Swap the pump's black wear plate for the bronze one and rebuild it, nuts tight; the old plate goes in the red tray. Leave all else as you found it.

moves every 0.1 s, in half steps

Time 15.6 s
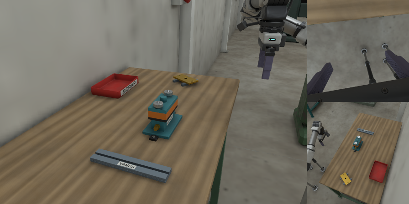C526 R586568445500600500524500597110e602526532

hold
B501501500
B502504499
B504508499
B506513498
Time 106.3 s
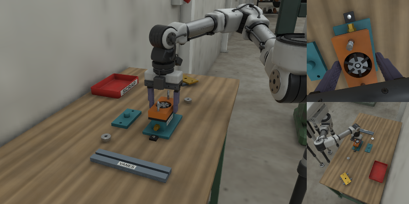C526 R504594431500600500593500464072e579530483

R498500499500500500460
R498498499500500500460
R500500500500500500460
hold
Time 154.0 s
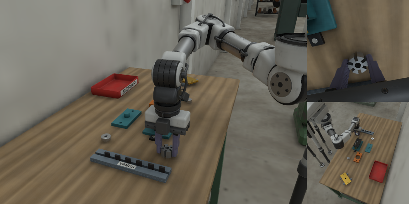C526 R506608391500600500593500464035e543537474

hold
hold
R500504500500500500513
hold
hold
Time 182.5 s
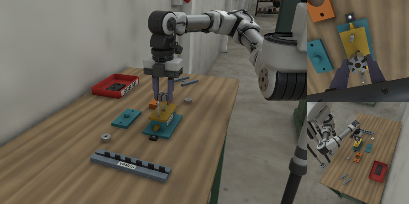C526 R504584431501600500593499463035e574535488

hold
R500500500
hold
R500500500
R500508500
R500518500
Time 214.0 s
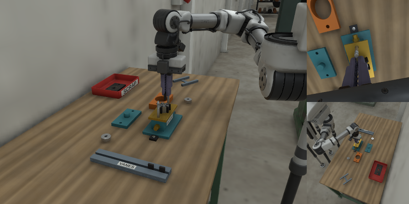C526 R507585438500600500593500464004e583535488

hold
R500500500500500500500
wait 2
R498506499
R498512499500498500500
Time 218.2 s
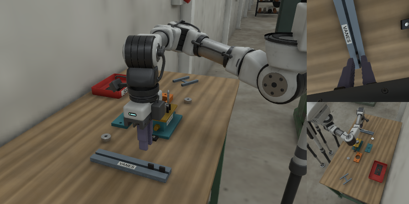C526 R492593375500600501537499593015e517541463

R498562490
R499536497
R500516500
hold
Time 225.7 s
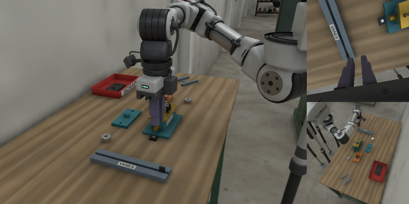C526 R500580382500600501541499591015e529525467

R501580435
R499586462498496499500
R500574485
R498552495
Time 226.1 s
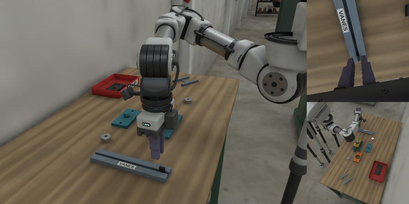C526 R500596372501600501537499593015e518530460

R499528497
hold
hold
hold
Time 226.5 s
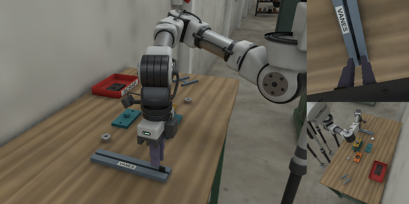C526 R500599372500600500537500593015e518531460

hold
R499512502500502500500
R501524503
R502530501500502500500
R500524500500500500485
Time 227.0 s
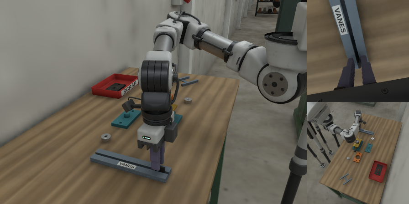C526 R500603372500600500538500593015e517533460

R500514500
hold
R500502500
hold
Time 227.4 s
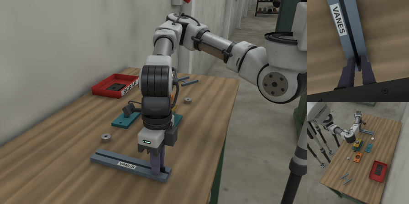C526 R500605372500600500537500593015e517534460

hold
hold
hold
R500496500
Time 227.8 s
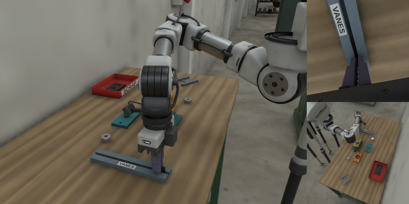C526 R500605372500600500537500593004e517534460

R500480500
R499458502
R500430504
R500410511
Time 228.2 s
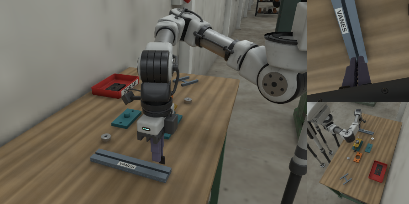C526 R500595373500600500538500593004e519530461

R499402528
R497408551500498500500
R496426577500482500500
R496448597500466500500
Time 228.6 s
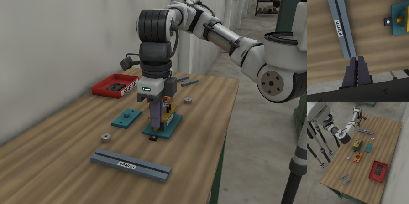C526 R499578384500600500530500595004e528526468

R494472607500460500500
R493488613501464498500e579540559
R493496615503466499500e593516552
R494500616502468501500e599506544
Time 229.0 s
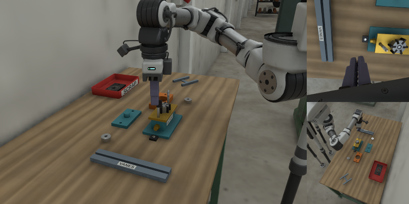C526 R498575407500600500505500600004e545533480

R494502616502466501500e598498535
R492506610500466500500e584512529
R492524591500474500500e561524521
R496544564502484501500e538538517
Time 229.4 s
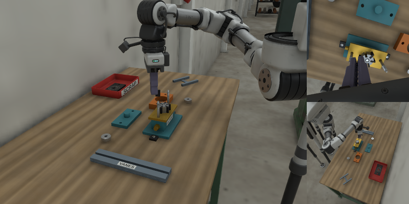C526 R496578427500600499485501599004e562535486

R498550534502492501500
R499542513
R499524502
hold
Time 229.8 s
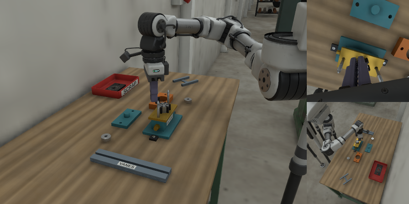C526 R496585430500600500483500599004e565541488

R501500498
hold
hold
R500506500
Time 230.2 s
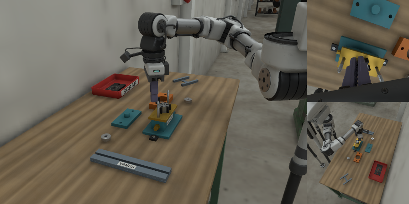C526 R496585430500600500483500599004e565541488

R502512501
R502516501
R500516500
R500520500
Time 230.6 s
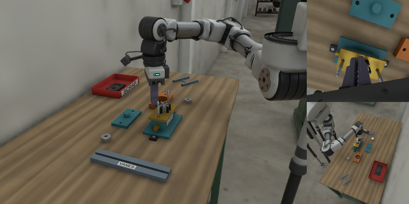C526 R497588430500600500483500599004e565542488

R500522500
R502520501
R504514500
R502508501
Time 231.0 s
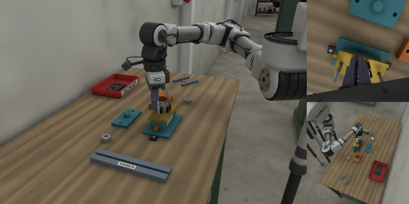C526 R497592430500600500483500599004e566544488

hold
R500500500
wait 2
R500500500501500498511
hold
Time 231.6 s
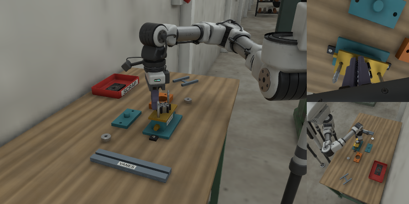C526 R497592430500600500483500599004e566544488

hold
hold
hold
hold
R500488500500500500540
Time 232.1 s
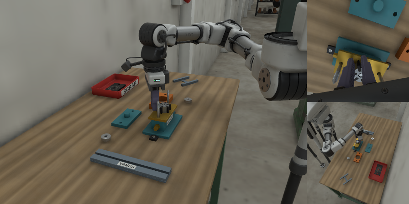C526 R497592430501600500483500599015e565544488

R500466500499500502540
R500436500499500502540
R501410503500500500536
R504402511500504500500e514436489
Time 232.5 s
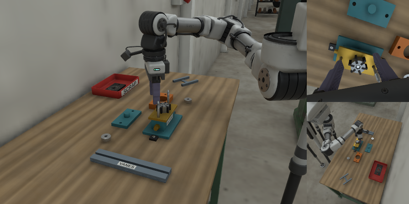C526 R497582432500600502484498599069e566539488

R509404519496512500500e535422485
R509436535498536499500e545434487
R501474531498568499500e538450488
R500496520498590499500e523474493
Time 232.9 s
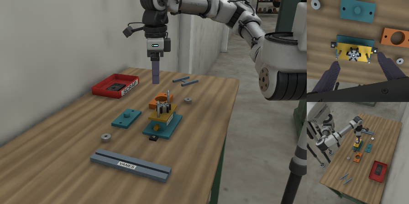C526 R498568437500600500508500600078e573526485

R502502514500596500500e520478494
R502504514500596500500e524472491
R502504516500596500500e522472490
R502506516500596500500e517488497
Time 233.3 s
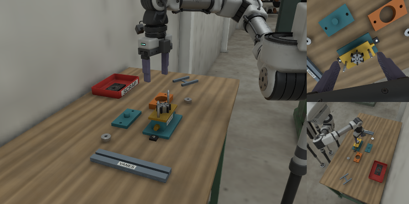C526 R498569440500600500568500573078e577521483

R503506519500596500500e511508505
R502510521500596500500e513502501
R502512521500596500500e512510503
R504512521500596500500e515502500
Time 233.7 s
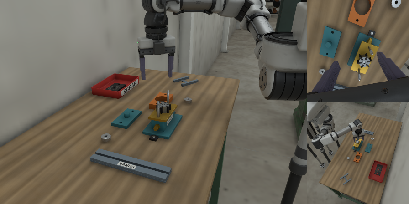C526 R499571444500600500599500514078e580521483

R503514523500596500500e514508504
R503516528500596500500e514508504
R503520528500596500500e516506503
R503520528500596500500e513516506
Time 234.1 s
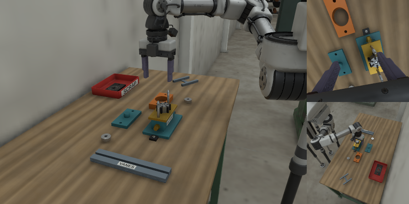C526 R499574449500600500586500449078e583523484

R504518526502596501500e514510502
R503520528500596500500
R503520528500598500500e515504500
R503518528500596500500e512510503
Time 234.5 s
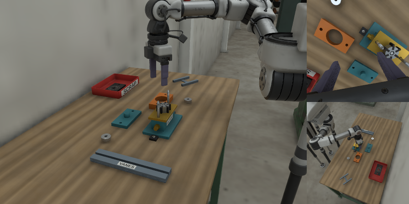C526 R500578454500600500535500406078e586524484

R503520528500596500500e513500499
R503520528500596500500e513504501
R504518526500596500500e511514505
R503520528500596500500e511504500
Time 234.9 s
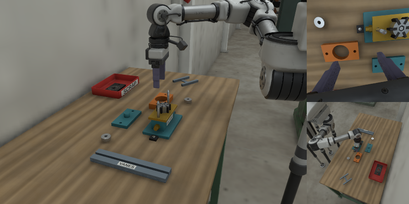C526 R501582460500600500469500405078e588526485

R505520528501596498500e511504500
R505520528501596498500e509514504
R503520528500596500500e510510502
R502518525502596501500e511490496
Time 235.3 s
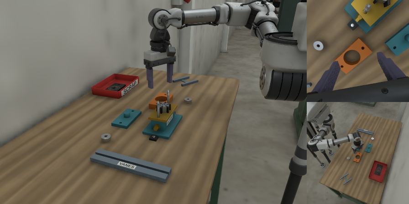C526 R501586465500600500417500445078e590527485

R504516521502596501500e508484492
R503514517500596500500e505508502
R502512514500598500500e503512503
R502520516500582500500
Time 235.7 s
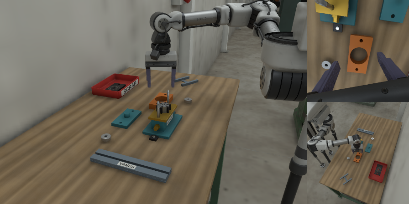C526 R502589469500600500400500501078e592527485

R501540522500556500500
R503552523500530500500
R502552516500512500500
R500538504
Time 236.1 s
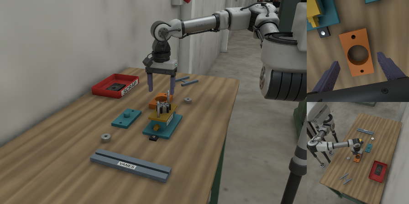C526 R502598473500600500407500536078e592530486

R500518500
hold
hold
hold
R500518500
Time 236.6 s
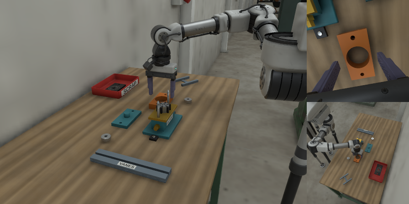C526 R502600473500600500407500536078e592531486

R501536503
R501542503
R502534501
R500518500
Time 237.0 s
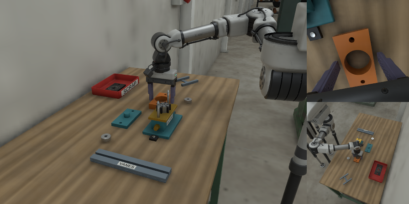C526 R503607473500600500407500536078e591534487

hold
hold
R500500500500500500460
R500500500500500500460
R500500500500500500460
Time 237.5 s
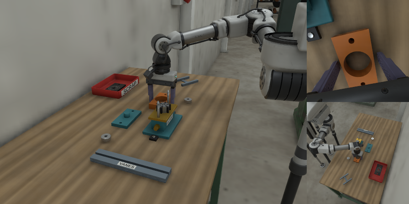C526 R503608473500600500407500536073e591534487

R500500500500502500460
R500500500500500500460
R500500500500500500490
R500496500500500500490
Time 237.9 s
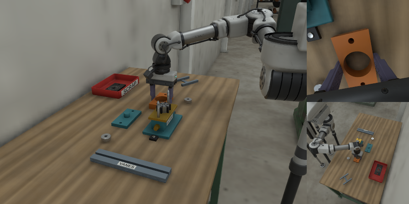C526 R503608473500600500407500536060e591534487

R501478498500500500490
R501452498
R500416500
R500390500
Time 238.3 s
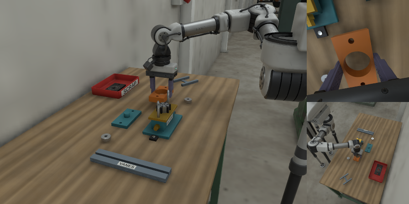C526 R503597473500600500407500536060e592530486

R499380493e506462487
R499382482e500486496
R500394461e493488497
R503408435e490468489
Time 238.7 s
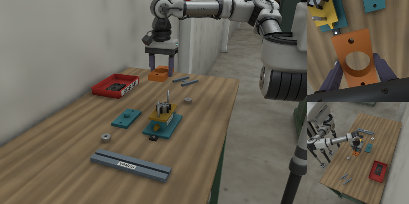C526 R503575468500600500407500536060e592525484

R503434409e483464488
R503460394e470492500
R503482385e461502504
R503496385
